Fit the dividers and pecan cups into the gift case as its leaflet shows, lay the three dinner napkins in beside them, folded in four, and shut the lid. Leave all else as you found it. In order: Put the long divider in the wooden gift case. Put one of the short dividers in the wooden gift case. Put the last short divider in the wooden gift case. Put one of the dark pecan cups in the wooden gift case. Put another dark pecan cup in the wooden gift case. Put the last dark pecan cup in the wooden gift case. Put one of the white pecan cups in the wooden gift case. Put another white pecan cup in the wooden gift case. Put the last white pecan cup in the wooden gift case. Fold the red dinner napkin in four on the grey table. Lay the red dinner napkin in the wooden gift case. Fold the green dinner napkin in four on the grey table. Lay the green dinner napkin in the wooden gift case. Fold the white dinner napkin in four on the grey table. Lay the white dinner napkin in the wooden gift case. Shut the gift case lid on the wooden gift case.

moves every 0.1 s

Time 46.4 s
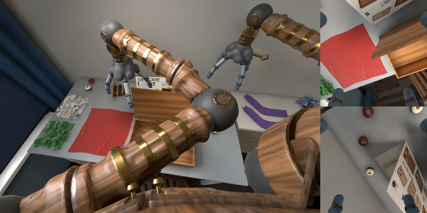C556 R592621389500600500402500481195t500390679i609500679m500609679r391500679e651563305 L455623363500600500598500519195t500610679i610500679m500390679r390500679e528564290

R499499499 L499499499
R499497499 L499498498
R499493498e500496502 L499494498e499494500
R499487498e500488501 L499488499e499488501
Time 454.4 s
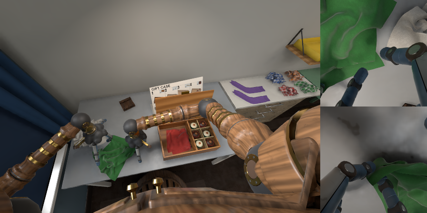C556 R458720320500600500402500482000t500492679i616500677m500511679r384500677e559635338 L401704321500600500400500492039t500530679i646500658m500471679r355500658e347631231

L513509512501510501500
L515510513501511501500
L515510514500512500500
L515509515500512500500
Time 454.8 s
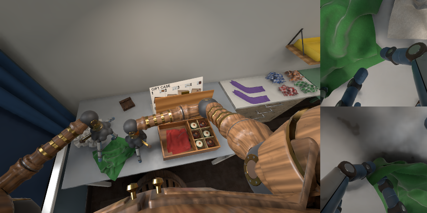C556 R458720320500600500402500482000t500492679i616500677m500511679r384500677e559635338 L407709327499600500400500509039t500530679i646500658m500471679r355500658e348631241

L514510514501511500500
L513513512501510500500
L511514509500509500500
L509515507501507500500
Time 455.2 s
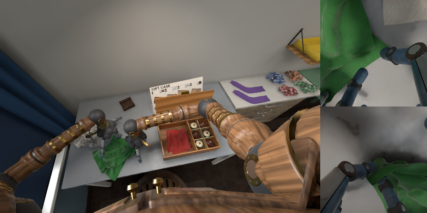C556 R458720320500600500402500482000t500492679i616500677m500511679r384500677e559635338 L412715332499600500403500524039t500530679i646500658m500471679r355500658e349632250

L507514505501505500500
L506511504500504500500
L504507503501503500500
L503504501501502500500
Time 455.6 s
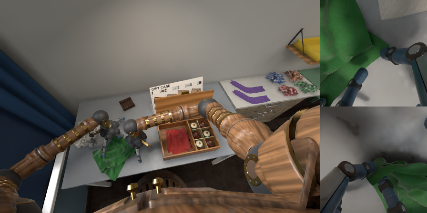C556 R458720320500600500402500482000t500492679i616500677m500511679r384500677e559635338 L414720334499600500405499530039t500530679i646500658m500471679r355500658e351633253

hold
hold
L501500499
L501502499
L501504500
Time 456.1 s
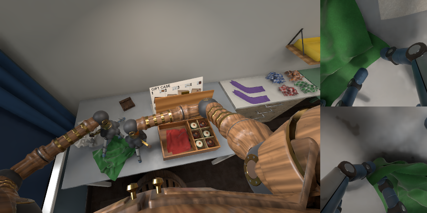C556 R458720320500600500402500482000t500492679i616500677m500511679r384500677e559635338 L414721334499600500405499530039t500530679i646500658m500471679r355500658e351633253

L501506500
L501508499
L501509499
L501509499
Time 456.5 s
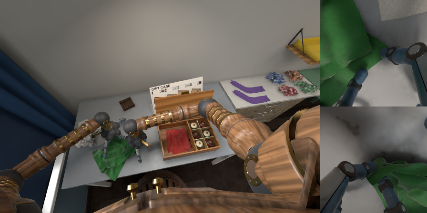C556 R458720320500600500402500482000t500492679i616500677m500511679r384500677e559635338 L414725334500600500405499530039t500530679i646500658m500471679r355500658e352634253

L501508499
L501505499e504505499
L501503499
Lm500499501
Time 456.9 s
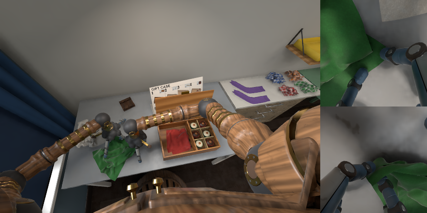C556 R458720320500600500402500482000t500492679i616500677m500511679r384500677e559635338 L414727334499600501405499530038t500529679i646500658m500471678r355500658e353635253

Lm500498501
hold
Lt500502501m500498502
Lt500498500m500500501
L502503499t500496500m500503501
L503503498m500503501
L504502498t500496501m500503501
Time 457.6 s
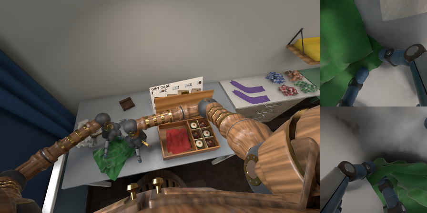C556 R458720320500600500402500482000t500492679i616500677m500511679r384500677e559635338 L414727334500600501405499530032t500526678i646500658m500474678r355500658e353635253

L504502498t500497501m500503501
L504502498t500496501m500503501
L505503498t500496501m500503501
L505503498t500496501m500503501
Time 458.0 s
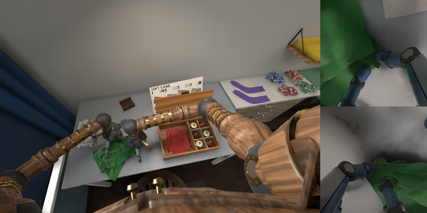C556 R458720320500600500402500482000t500492679i616500677m500511679r384500677e559635338 L416727334499600501405499530019t500519679i646500658m500480678r355500658e354636253

L504503498t500496500m500503501
L504503498t500496500m500503501
L505503498t500496501m500503501
L504502498t500497501m500503501
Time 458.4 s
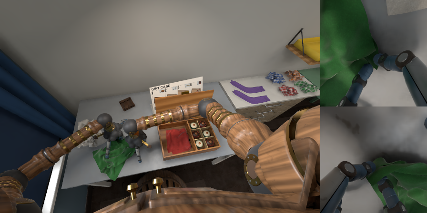C556 R458720320500600500402500482000t500492679i616500677m500511679r384500677e559635338 L417727334499600501405499530007t500512678i646500658m500486678r355500658e354636253

L504502498t500500501m500503501
L505503498t500502500m500504500
L505503497m500504500
Lm500504500
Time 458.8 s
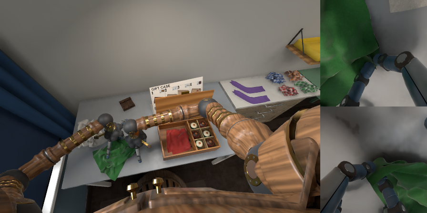C556 R458720320500600500402500482000t500492679i616500677m500511679r384500677e559635338 L419727333499600501405499530003t500513679i646500658m500490678r355500658e354636254

Lm500504501
Lm500505502
Lt500497499m500505500
Lt500489495i496500504m500511492r504500504
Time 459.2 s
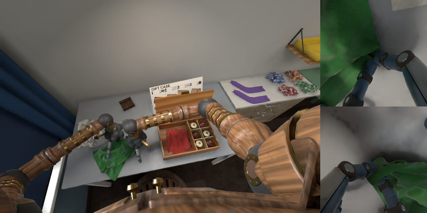C556 R458720320500600500402500482000t500492679i616500677m500511679r384500677e559635339 L419726333500600501405499530000t500516680i646500658m500496680r355500658e354637254

Lt500483491i493500506m500518486r507500506
Lt500481490i492500506m500521484r508500506
R500499500 L501502499t500483490i492500506r508500506
R500499502 L501500499i492500506r508500506
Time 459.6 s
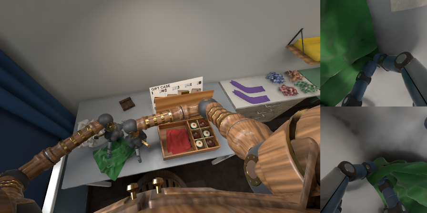C556 R458720320500600500402500482000t500492679i616500677m500511679r384500677e559634338 L419726333499600501405499530000t500513679i637500665m500494679r363500665e354636254

R499500505 L501496499t500483490i492500505r508500505
R498500508 L500491499i492500505r508500505
R497500511 L499488499i492500505r508500505
R496501513 L499487499500499500500i492500505r508500505
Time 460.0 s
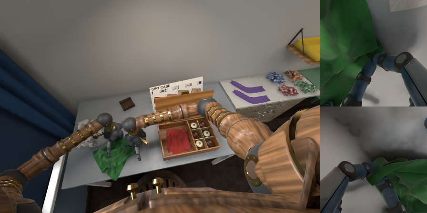C556 R456720323500600500402500482000t500492679i616500677m500511679r384500677e558634339 L419723333499600500405499530000t500512679i627500671m500493679r373500671e353635253

R495501513 L498489499500494500500i491500505r509500505
R496501513 L495492498500488500500
R496501513 L493495498500486500500i496500502r505500502
R495502514 L493497498500485500500i497500501r504500501
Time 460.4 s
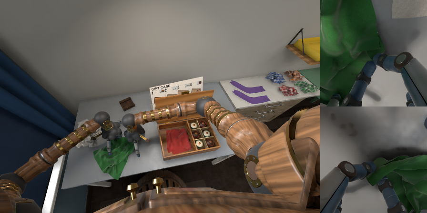C556 R454721330500600500402500482000t500492679i616500677m500511679r384500677e556633340 L416720332500600501401500516000t500512679i619500676m500493679r382500676e354636250

R496502514 L492498498500485500500i497500501r503500501
R496502513e494495504 L491498498500485500500i497500501
R496501512 L492498499500486500500
R496501511 L494499499500487501500
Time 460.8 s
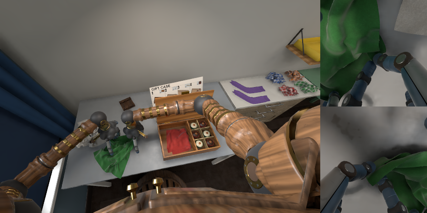C556 R452722335500600500402500482000t500492679i616500677m500511679r384500677e554631341 L413719332500600500400500495000t500512679i616500677m500493679r385500677e356640245

R498500508 L496499498500491501500
R500500504 L498499498500495500500
R500500502 L499499499500497500500
hold
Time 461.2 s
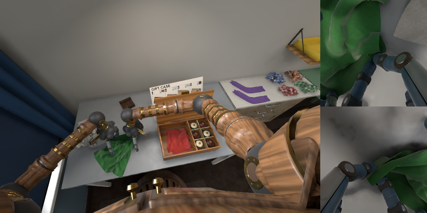C556 R451723339500600500402500482000t500492679i616500677m500511679r384500677e553631342 L410719332500600500402500482000t500512679i615500677m500493679r385500677e357641242

R501499499501500500500
hold
hold
hold
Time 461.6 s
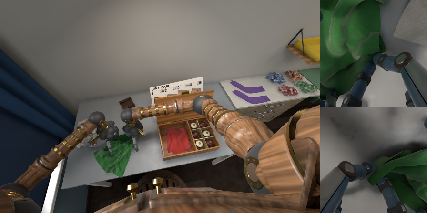C556 R451723339500600500402500482000t500492679i616500677m500511679r384500677e553631342 L410719332500600500402500482000t500512679i615500677m500493679r385500677e357641243

R502500500
R502502500
R502504499
R503505499
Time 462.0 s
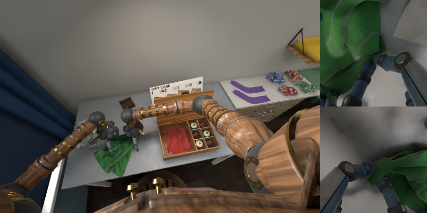C556 R451724339500600500402500482000t500492679i616500677m500511679r384500677e553631341 L410719332500600500402500482000t500512679i615500677m500493679r385500677e357641243

R504506500
R503506500
R502504499
R502503499
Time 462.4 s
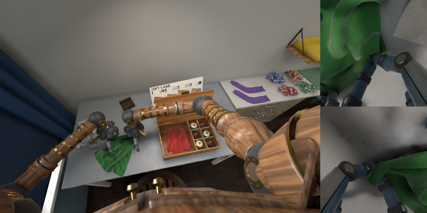C556 R452726339500600500402500482000t500492679i616500677m500511679r384500677e553632341 L410719332500600500402500482000t500512679i615500677m500493679r385500677e357641243

hold
hold
R503501500
R504501500t500509493i505500498m500484489r495500498
